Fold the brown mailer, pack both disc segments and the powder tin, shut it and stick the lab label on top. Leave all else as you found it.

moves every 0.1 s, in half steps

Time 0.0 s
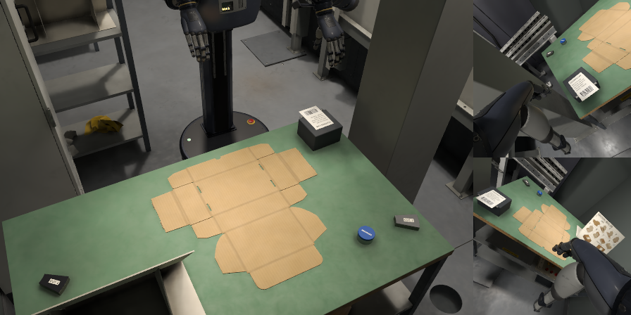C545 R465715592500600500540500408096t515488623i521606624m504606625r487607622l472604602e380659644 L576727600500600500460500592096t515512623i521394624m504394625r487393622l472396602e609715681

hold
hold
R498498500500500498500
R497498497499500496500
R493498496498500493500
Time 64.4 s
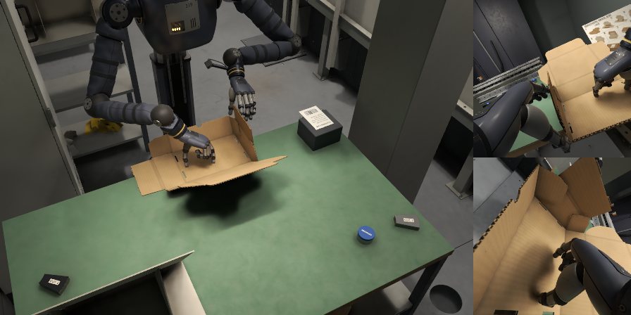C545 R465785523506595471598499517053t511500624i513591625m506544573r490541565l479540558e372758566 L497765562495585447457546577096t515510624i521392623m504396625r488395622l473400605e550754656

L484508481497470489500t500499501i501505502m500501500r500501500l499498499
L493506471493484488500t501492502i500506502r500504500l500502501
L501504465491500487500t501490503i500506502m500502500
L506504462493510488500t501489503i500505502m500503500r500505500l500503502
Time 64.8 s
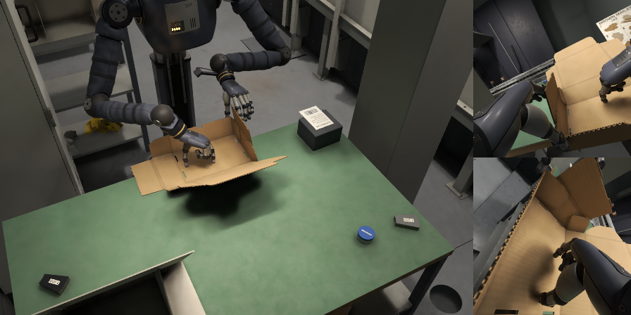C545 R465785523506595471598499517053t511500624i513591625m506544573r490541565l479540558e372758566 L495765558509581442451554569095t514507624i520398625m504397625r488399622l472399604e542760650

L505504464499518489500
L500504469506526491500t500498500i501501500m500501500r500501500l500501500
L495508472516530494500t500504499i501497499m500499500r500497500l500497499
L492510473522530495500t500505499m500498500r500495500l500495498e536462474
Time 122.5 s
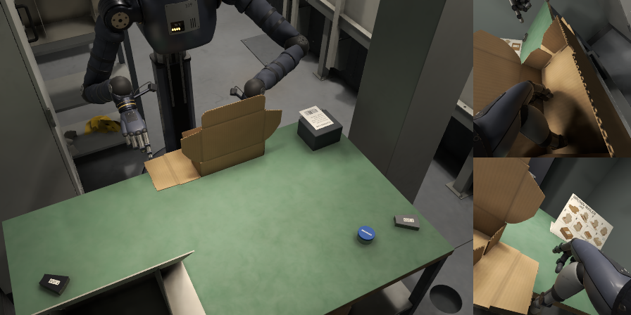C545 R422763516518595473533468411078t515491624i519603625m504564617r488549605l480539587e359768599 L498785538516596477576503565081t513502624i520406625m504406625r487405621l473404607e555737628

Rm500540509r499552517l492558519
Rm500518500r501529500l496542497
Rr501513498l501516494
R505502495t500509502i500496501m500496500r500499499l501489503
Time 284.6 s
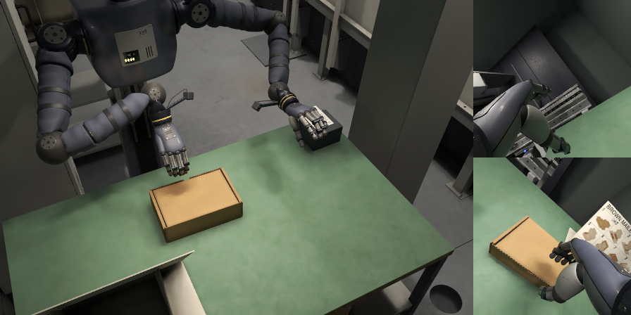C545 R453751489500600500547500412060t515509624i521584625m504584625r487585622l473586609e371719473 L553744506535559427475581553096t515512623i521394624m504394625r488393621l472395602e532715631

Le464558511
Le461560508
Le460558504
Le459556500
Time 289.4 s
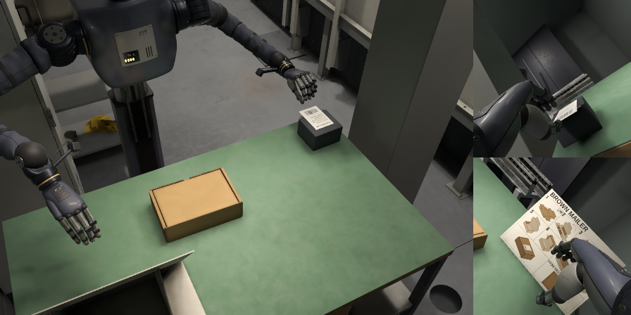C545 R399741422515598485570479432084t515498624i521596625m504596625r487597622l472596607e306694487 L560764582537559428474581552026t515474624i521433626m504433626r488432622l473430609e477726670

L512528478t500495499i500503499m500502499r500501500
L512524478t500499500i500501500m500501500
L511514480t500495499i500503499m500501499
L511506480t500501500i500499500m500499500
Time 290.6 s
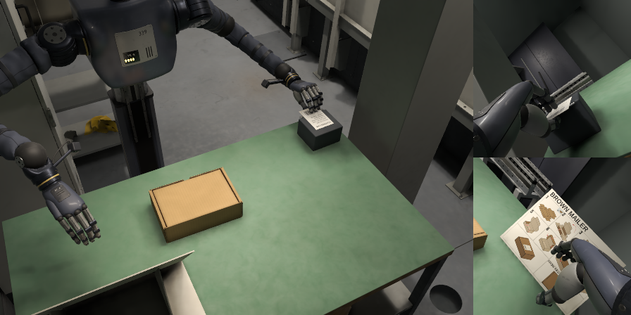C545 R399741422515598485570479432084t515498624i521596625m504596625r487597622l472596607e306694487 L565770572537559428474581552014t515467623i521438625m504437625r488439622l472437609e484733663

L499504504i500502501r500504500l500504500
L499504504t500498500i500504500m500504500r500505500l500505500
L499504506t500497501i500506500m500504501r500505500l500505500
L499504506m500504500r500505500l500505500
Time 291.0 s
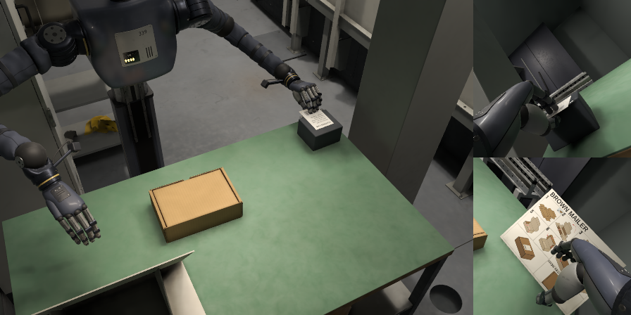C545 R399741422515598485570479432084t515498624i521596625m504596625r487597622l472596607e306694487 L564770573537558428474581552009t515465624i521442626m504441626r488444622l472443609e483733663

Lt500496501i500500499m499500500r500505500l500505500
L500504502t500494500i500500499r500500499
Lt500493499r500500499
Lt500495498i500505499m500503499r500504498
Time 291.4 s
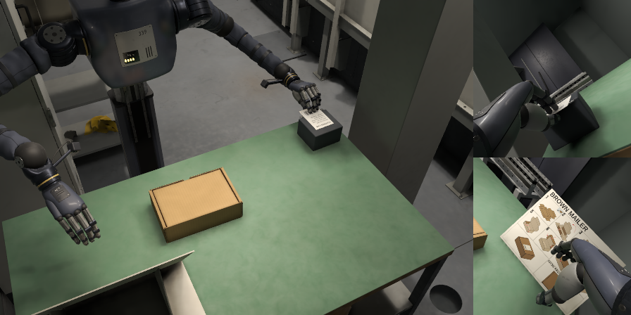C545 R399741422515598485570479432084t515498624i521596625m504596625r487597622l472596607e306694487 L564770573537558428474581552006t515461625i521441626m503440626r487443622l472447609e483733663

L499500504t501493497i499508498m501505498r500503499l500499500
L496496509t501493497m501506498
L492494515t500492497i499509497r501504499l501500500
L491490518
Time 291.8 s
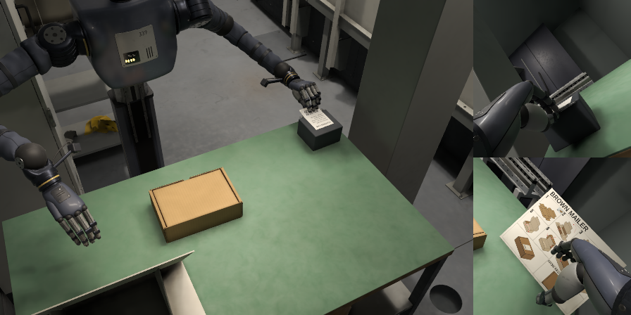C545 R399742422515598486570479432084t515498624i521596625m504596625r487597622l472596607e306694487 L564769574537558428474581552000t515458623i521444625m504443625r487445622l472446609e483732664

L488474524t501492497i500509497m500504498r501504499l500501500
L485458525t501491497r501504498
L489450518t501490496m500503499r500502499
L495446513t501489496i499507497
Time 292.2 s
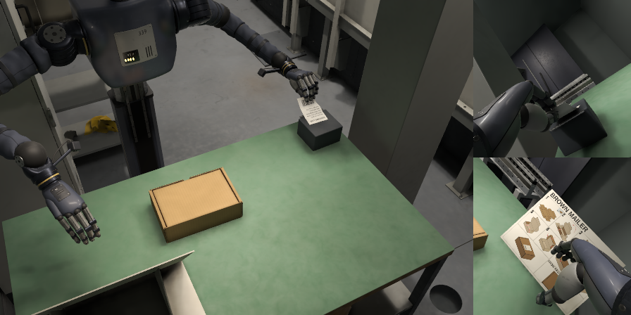C545 R399741422515598485570479432084t515498624i521596625m504596625r487597622l472596607e306694487 L561760579537559428473581552000t515457623i521446625m504445624r488449620l472447609e480726669

L495446511i499508497m500504499
L493450511t502489496
L494468507
hold
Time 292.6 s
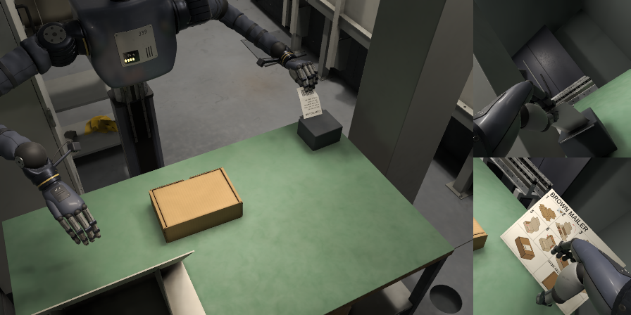C545 R399741422515598485570479432084t515498624i521596625m504596625r487597622l472596607e306694487 L560751581537559428474581552000t515457623i520446625m504445625r488449621l472447609e478719673

L502498500
hold
hold
hold
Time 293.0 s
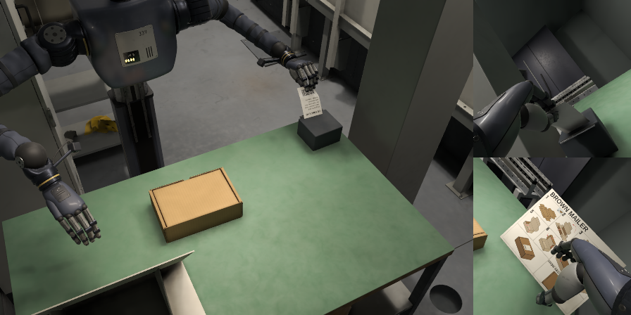C545 R399741422515598485570479432084t515498624i521596625m504596625r487597622l472596607e306694487 L560751581537559428473581552000t515457623i520446625m504445625r488449621l472447609e478719673

L490460483502502500500
L477424459504502501500
L463432437
L454456422503500503500
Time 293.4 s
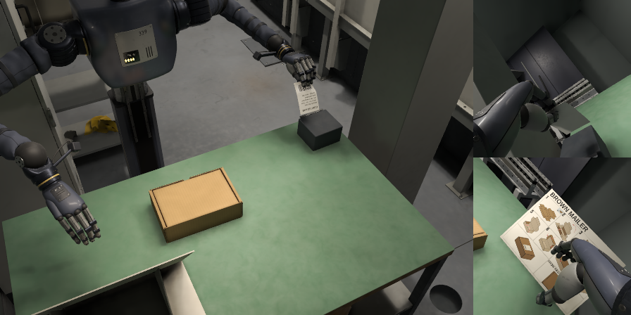C545 R399741422515598485570479432084t515498624i521596625m504596625r487597622l472596607e306694487 L554739571536561429473580554000t515457623i520446625m504445625r488449621l472447609e480714675

L448474414503500503500
L446486412504502501500
L448492412504502501500
L449494410
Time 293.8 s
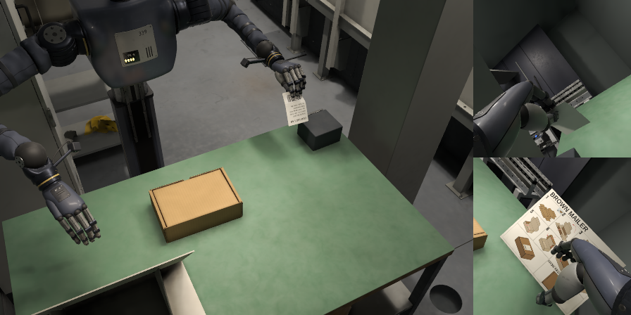C545 R399741422515598485570479432084t515498624i521596625m504596625r487597622l472596607e306694487 L544736554534563430472578557000t515457623i520446625m504445625r488449621l472447609e485720671

L452496407503502503500
L454496406
L456498406504502501500e555550431
L458500405504502501500e557548422
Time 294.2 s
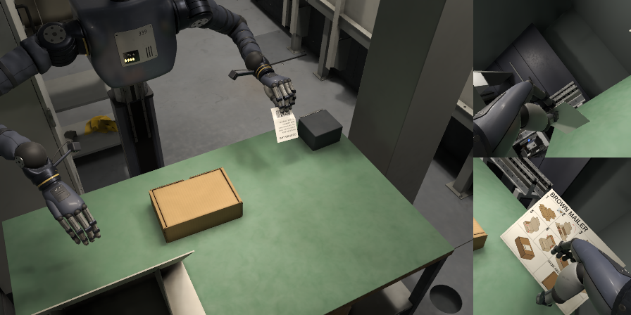C545 R399741422515598485570479432084t515498624i521596625m504596625r487597622l472596607e306694487 L532735530533565432472576559000t515457623i520446625m504445625r488449621l472447609e496732658

L460502405e552550410
L460504405503500503500e542554399
L458504405503502503500
L454502406504502501500
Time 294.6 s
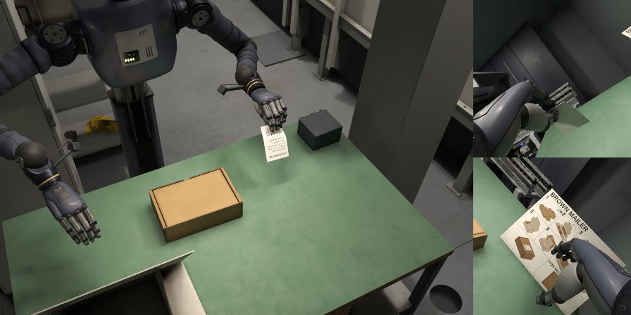C545 R399741422515598485570479432084t515498624i521596625m504596625r487597622l472596607e306694487 L523736509532567433472574561000t515457623i520446625m504445625r488449621l472447609e505744636

L444502411503502503500
L434504419503502503500
L423504429504502501500
L415504437504502501500e454538412
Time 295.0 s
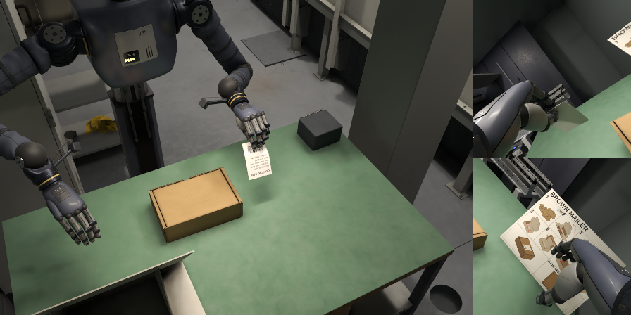C545 R399741422515598485570479432084t515498624i521596625m504596625r487597622l472596607e306694487 L508737492531570435471572564000t515457623i520446625m504445625r488449621l472447609e501755613

L411504444503502503500e448532421
L410504450i500509497m500504498e440530427
L409504452503502503500e434524429
L407504451e449512431
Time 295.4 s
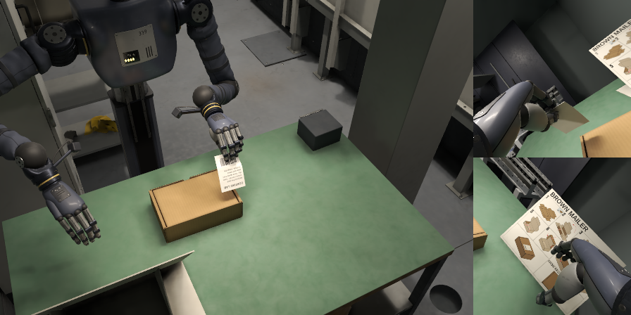C545 R399741422515598485570479432084t515498624i521596625m504596625r487597622l472596607e306694487 L487738480528572437470569566000t515457623i521447625m504445624r488449621l472447609e487761596

L408504449504502501500e482496427
L408504449e504486420
L409504452503502503500e491484421
L416506456e463492435
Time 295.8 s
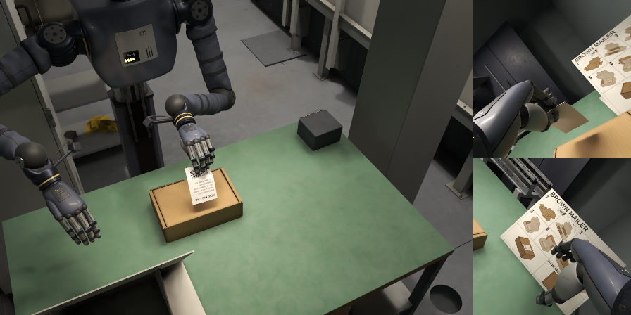C545 R399741422515598485570479432084t515498624i521596625m504596625r487597622l472596607e306694487 L467739470527574438470567568000t515457623i521447625m504445624r488449621l472447609e484759579

L447502472e468496463
hold
hold
hold
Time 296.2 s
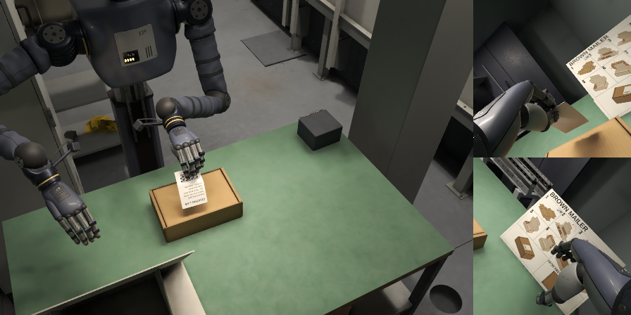C545 R399741422515598485570479432084t515498624i521596625m504596625r487597622l472596607e306694487 L462739467527574438470567568000t515457623i521447625m504445624r488449621l472447609e480759574

hold
hold
L498500500e517492492
Le551478480
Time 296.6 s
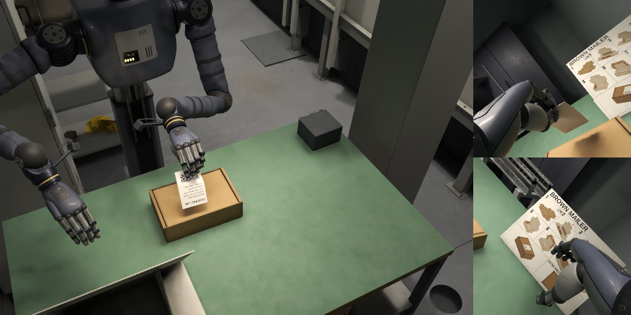C545 R399741422515598485570479432084t515498624i521596625m504596625r487597622l472596607e306694487 L462739467527574438470567568000t515457623i521447625m504445624r488449621l472447609e481758574

Le572464469
Le573454465
L500500500502500500500e569450464
Le563446463
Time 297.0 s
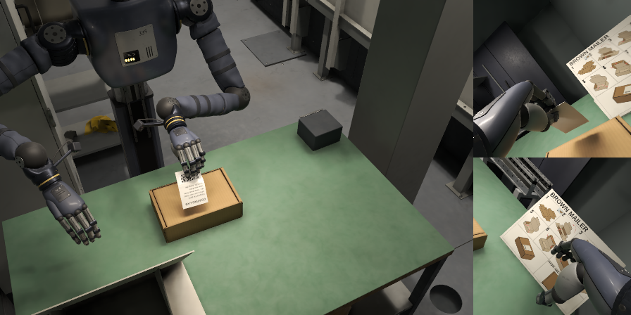C545 R399741422515598485570479432084t515498624i521596625m504596625r487597622l472596607e306693487 L462739467527574438470567568000t515457623i521447625m504445624r488449621l472447609e497749567

Le557442463
Le553438464
Le547436462
Le538438464
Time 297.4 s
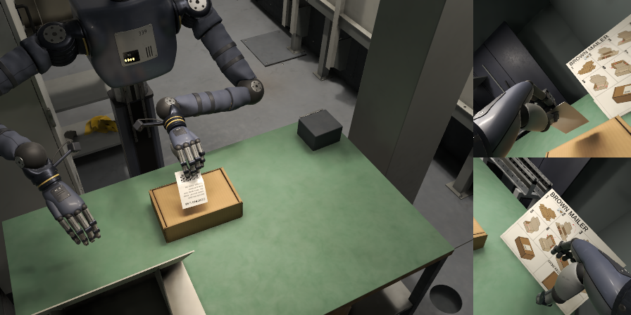C545 R399741422515598485570479432084t515498624i521596625m504596625r487597622l472596607e306693487 L462739467527574438470567568000t515457623i521447625m504445624r488449621l472447609e508736558

hold
Le506488493
hold
hold
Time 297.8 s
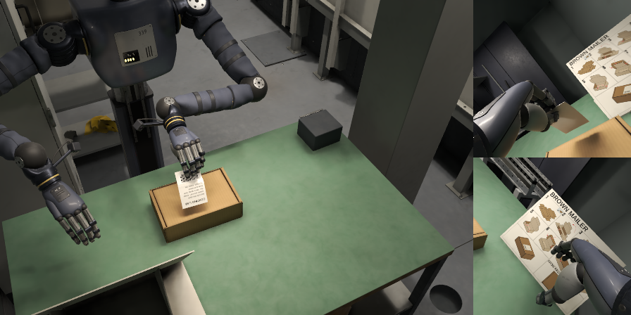C545 R399741422515598485570479432084t515498624i521596625m504596625r487597622l472596607e306694487 L462739467527574439470567568000t515457623i521447625m504445624r488449621l472447609e511731556

hold
L500514500
L500526502
L500532502
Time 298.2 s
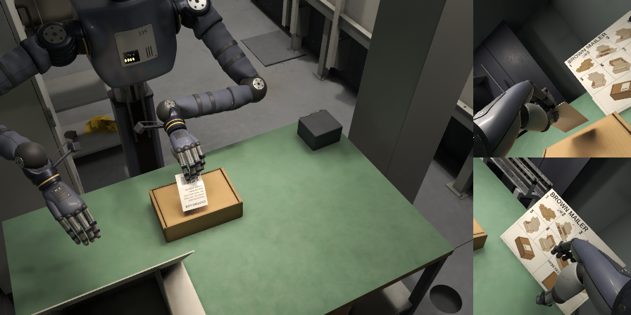C545 R399741422515598485570479432084t515498624i521596625m504596625r487597622l472596607e306694487 L462743467527574439470567568000t515457623i521447625m504445624r488449621l472447609e511732557

L500530502
L498528510496502499500t501490496i499509496m500505498l500501500e501508511
L493526519494500499500e501510513
L490524524493500496500
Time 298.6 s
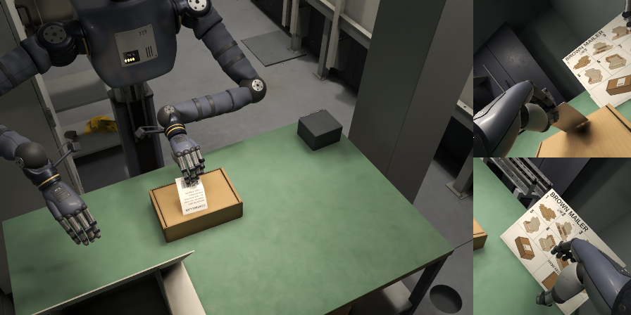C545 R399741422515598485570479432084t515498624i521596625m504596625r487597622l472596607e306694487 L461749470528572437471569566000t515458623i521447625m503446624r488449621l472448609e511735559

L489522526491500496500
L489524526491500496500
L490526524491500496500
L491528520491500496500
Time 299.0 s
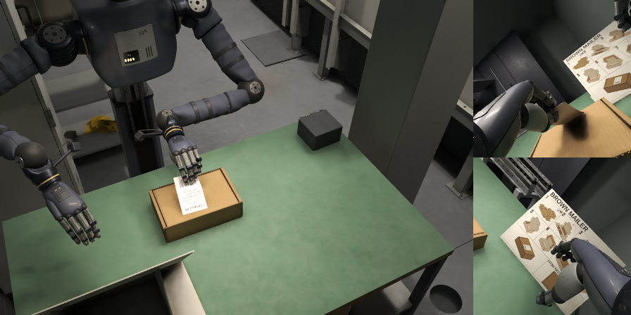C545 R399741422515598485570479432084t515498624i521596625m504596625r487597622l472596607e306694487 L459754475530566431474575561000t515458623i520447625m503446624r488449621l472448609e509739563

L491532520490500498500
L493532519491500496500e493512513
L494534515491500496500e494510509
L495534511491500496500
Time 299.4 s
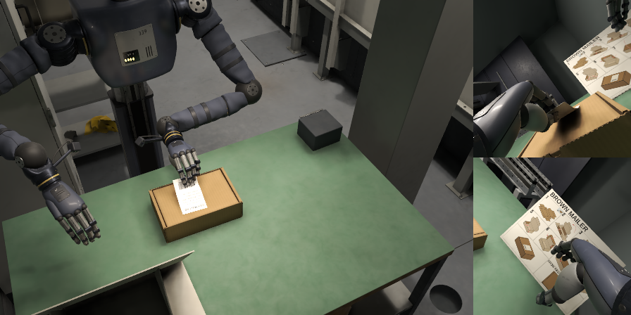C545 R399741422515598485570479432084t515498624i521596625m504596625r487597622l472596607e306693487 L457762479532560427476580555000t515458623i520447625m503446624r488449621l472448609e508742566

L495532511491500496500
L496520507
hold
hold
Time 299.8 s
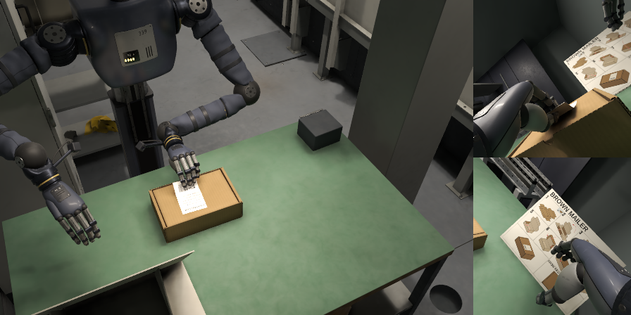C545 R399741422515598485570479432084t515498624i521596625m504596625r487597622l472596607e306693487 L457765480533557425477582553000t515458623i520447625m503446624r488449621l472448609e506744568

hold
L502496499511500505500t501494498i500504498m500502499
L503494497520500509500t501500500i500501500m500501500
L503492495524500510500t500502500i500498500m500498500r500498500l500498500
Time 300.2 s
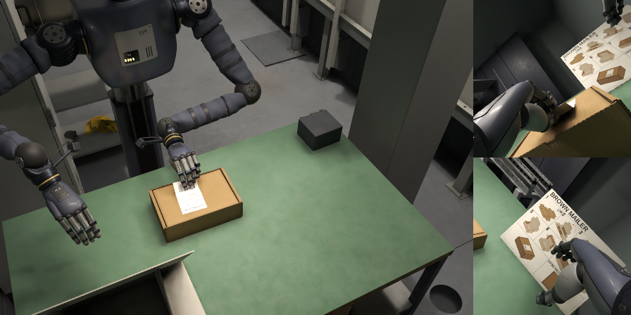C545 R399741422515598485570479432084t515498624i521596625m504596625r487597622l472596607e306693487 L457765480530566431474575561000t515459624i521446625m503446625r488449621l472448609e507743568

L503492495524500510500t500501500i500499500m500499500r500499500l500499500e507488487
L501494494524500510500t500501500i500498500m500498500r500498500l500498500e508486485
L501494494524500510500i500499500m500499500r500499500
L501494494524500510500t500504500i500497500m500497500r500496500l500496500
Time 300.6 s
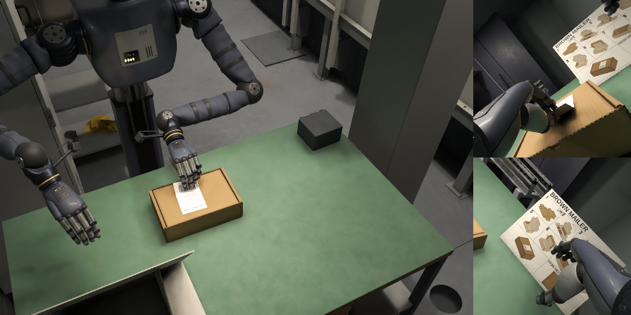C545 R399741422515598485570479432084t515498624i521596625m504596625r487597622l472596607e306693487 L457764479524580445469560573000t515460624i521445625m503444624r488447621l472446609e508741565

L503494495524500510500t500505500i500497500m500497500l500496500
L503496495526500513500t500509500i500494500m500495500r500492501l500491500
L504498493528500513500t500509500
L504500491530500512500t500511501i500494501m500494501r500492501l500492500e502482478
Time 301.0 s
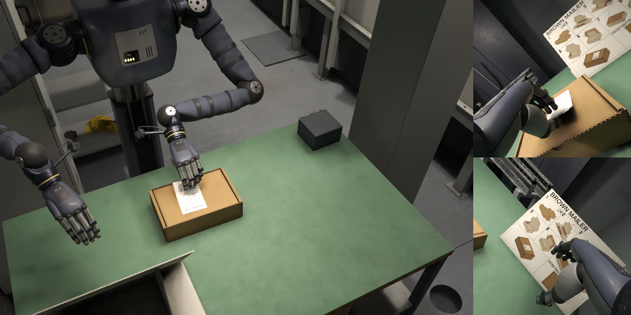C545 R399741422515598485570479432084t515498624i521596625m504596625r487597622l472596607e306694487 L458764478516591463464541584015t515469624i521439625m503439624r488439621l472437609e509739562

L505502489532500512500t500510501i500495501m501495501r500494500l500493500e500482475
L505502489530500514500t500509500i500495500m501494500r500494500l500494500e498484477
L504502491530500514500t500507500i500496500m500496500r500496500l501495500
L504502491530500514500t500506499i500495500m500495500r500496500l501496500
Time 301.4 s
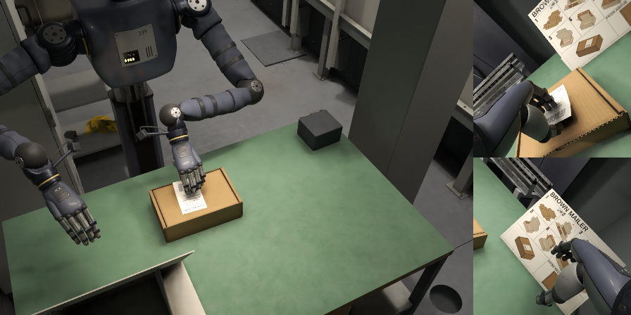C545 R399741422515598485570479432084t515498624i521596625m504596625r487597622l472596607e306694487 L458765476506599485461516591032t515480624i521433625m504433625r488432622l472430609e508735557

L504502491530500514500t501506499i500494500m500494500r500495500l500495500
L504502491530500512500l500496500
L504502491530500512500t500506500i500494500m500495500r500494500l500494500
L501504494526500513500
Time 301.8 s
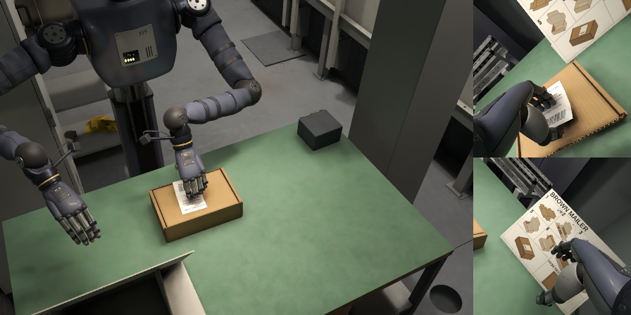C545 R399741422515598485570479432084t515498624i521596625m504596625r487597622l472596607e306694487 L459766475497600508461491592044t515485623i521427625m504426625r488426622l473424609e506732552

L500506498520500509500t500506500i500494500m500495500r500494500l500494500
L502506500519500507500t500503500m500496500
L500508502517500506500t500504500i500493500m500493500r500495500l500495500
L499508504t500500501i501493501
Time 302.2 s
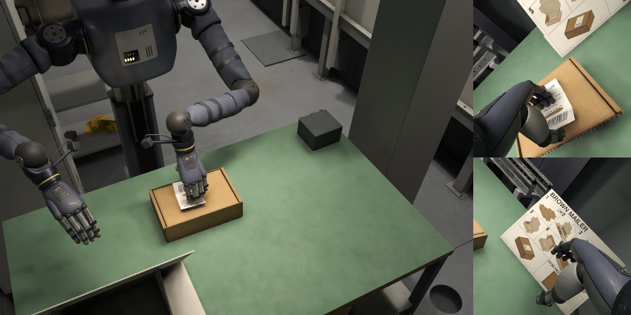C545 R399741422515598485570479432084t515498624i521596625m504596625r487597622l472596607e306693487 L459766475492598519462479590052t515489623i520423625m504422625r488421622l473419609e504731549

L498510508t500501501i501490501m500493501r500495500l500495500
L498510508498500500500i501490501m500493501r500496500
L498512508t500502500i501489500m500493501r500496500l500497500
L498512508499500498500t500503500i501487499m500491500r500496500l500497500
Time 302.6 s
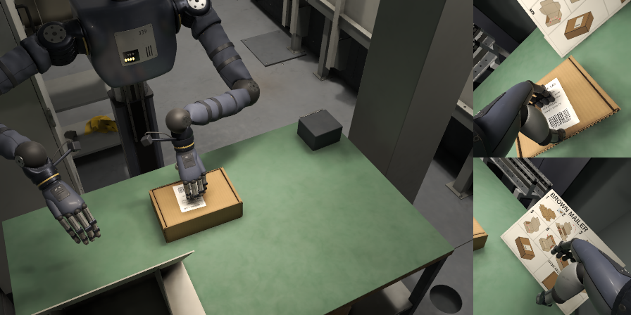C545 R399741423515598485570479432084t515498624i521596625m504596625r487597622l472596607e306694487 L458765477492598518462481590059t515491624i521417625m504416625r487415622l472413609e505731550

L498512508i501487499
L499512506500498498500t500504500i501485499m500490500r500495500l500496499
L499512506498498500500r500497500
L500512506498500500500t500505500i501485499m500490501r500495500l500495498
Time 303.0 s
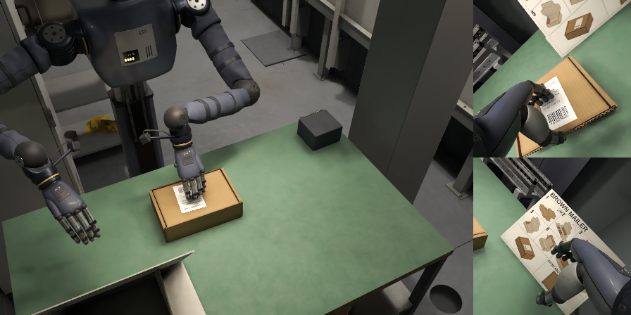C545 R399741423515598485570479432084t515498624i521596625m504596625r487597622l472596607e306694487 L457765478493599515461483590070t515494624i521410625m504409625r487411622l472409609e505732551

L501512504t500504500i501487498m500492500l500497499
L501512502502500499500e504498501
Li500498500m500494501
L502510499502500500500i499508501
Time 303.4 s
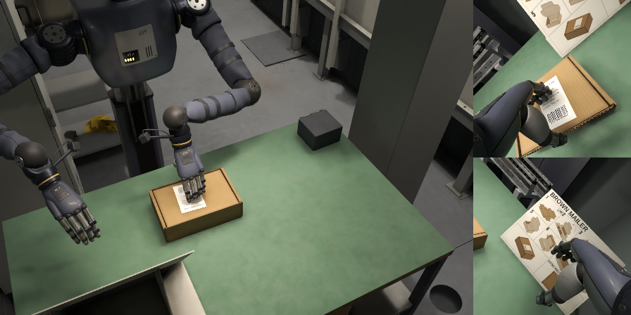C545 R399741422515598485570479432084t515498624i521596625m504596625r487597622l472596607e306694487 L457766479494599514461485591081t515498624i522398624m504407624r487408622l472406608e506732551

Li499510502
L502508500i499509501m500498501
L503494497498500500500i500506501m500499501
L507480489491500496500t500498500i500505500m500503500r500502500l500502501
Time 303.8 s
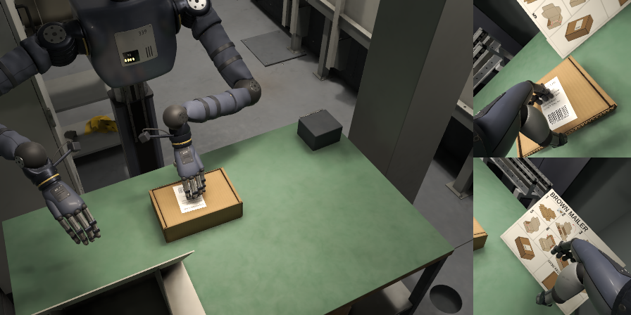C545 R399741422515598485570479432084t515498624i521596625m504596625r487597622l472596607e306694487 L457764478495599512461487591076t515498624i521409625m504406626r487408622l472406608e506732551

L517482465485500494500t500491501i500504501m500504500
L524496446481500493500t501478499i500510500m500507499
L518512461487500495500t500499500i500501500m500501500
L505522487493500496500t500506499i500498499
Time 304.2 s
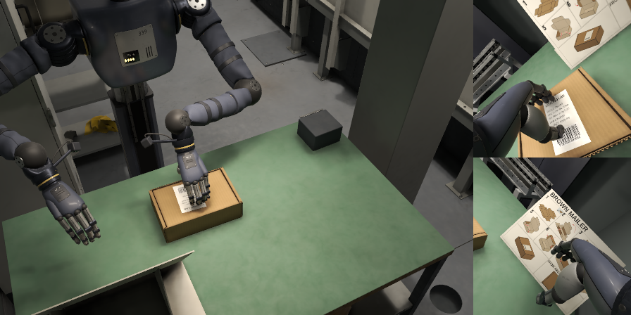C545 R399741422515598485570479432084t515498624i521596625m504596625r487597622l472596607e306694487 L461764470499600502460498592055t515484624i521416626m504412625r487409622l472408608e506731550

L500522498i500495500
L501516502
L500512502498500500500t500502500
L500514502
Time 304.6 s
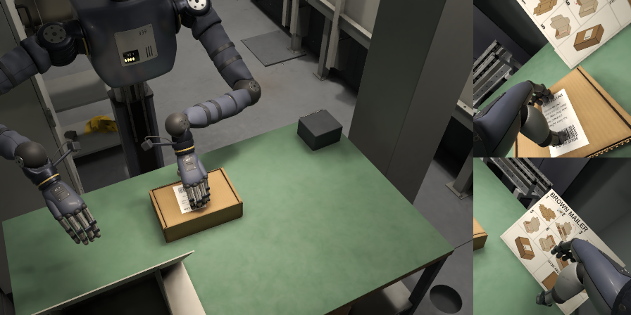C545 R399741422515598485570479432084t515498624i521596625m504596625r487597622l472596607e306693487 L461767469500600499460501592070t515495624i521411625m504410625r487410622l472408608e506732552

Lm500500501
hold
L502500500
L503484505t500502500i500497500m500497501r500498500l500498499e507488496
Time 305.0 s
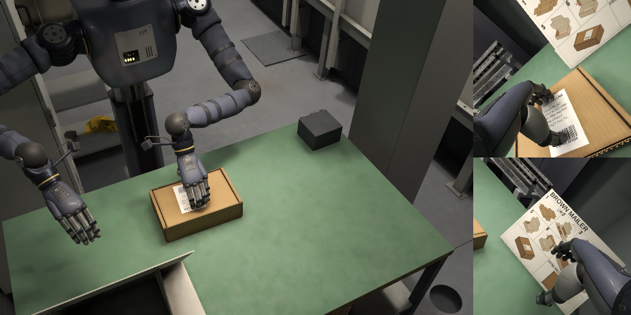C545 R399741422515598485570479432084t515498624i521596625m504596625r487597622l472596607e306694487 L461767470500600499460501592070t515496624i521411626m504410626r487410622l472408608e506732552

L510462517e519482499
L517444531t500504500i500496500m500497500r500497500l500497499e527480507
L524436543t500504501i500496500m500497500r500497500l500495498
L528432551m500497500r500497500
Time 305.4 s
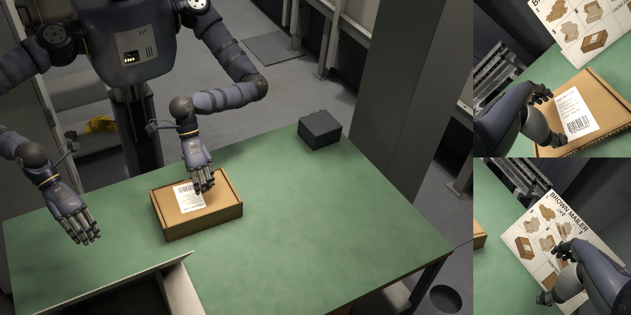C545 R399741422515598485570479432084t515498624i521596625m504596625r487597622l472596607e306693487 L466754477500600499460501592079t515500625i521406626m504406626r487406622l472405607e511728553

L530432553t500505500i500496500m500495500r500495500l500495498
L532432554t500505500i500495500m500495500r500495500l500495498
L532434554t500506500i500494500m500494500r500494500l500495498
L528438551
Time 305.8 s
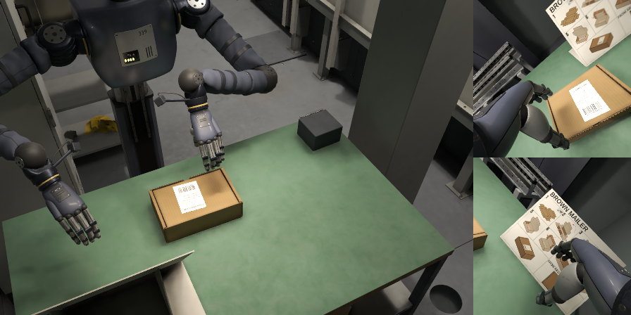C545 R399741422515598486570479432084t515498624i521596625m504596625r487597622l472596607e306693487 L472739489500600499460501592092t515507625i521399626m504400626r487400622l472400605e519724559

L517460531i500499500
hold
L500500500
hold
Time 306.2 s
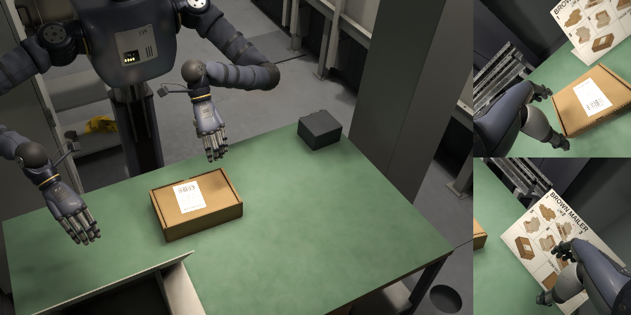C545 R399741422515598485570479432084t515498624i521596625m504596625r487597622l472596607e306693487 L474736491500600500460500592094t515508624i521399626m504399626r487399622l472399604e521722560

hold
hold
hold
hold
